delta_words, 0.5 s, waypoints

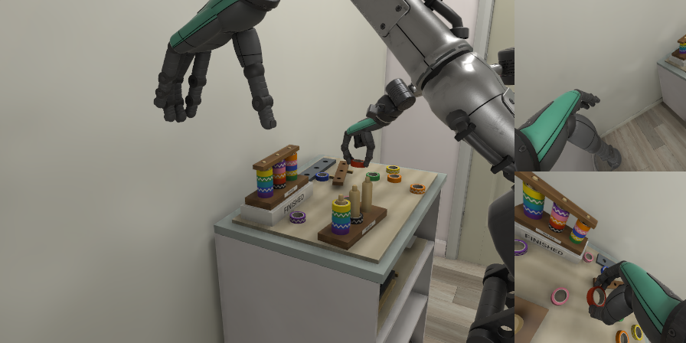R 262 409 1118, -1 100 1, -72 -1 70, 34, tips 15 19 124, 24 66 125, 6 69 125, -10 41 57, -22 41 52. L -43 110 478, 0 100 0, 83 0 -55, 96, tips 15 12 123, 21 -106 124, 4 -106 125, -13 -107 122, -28 -104 102. Base. Camera 532, -2 36 93, 100 5 0

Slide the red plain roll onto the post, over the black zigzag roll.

R left 31 up 31 near 119 ccw 6 close 15t501520496i499491498m500490497r500500499l500501499 L right 0 tipaway 0 B500499500
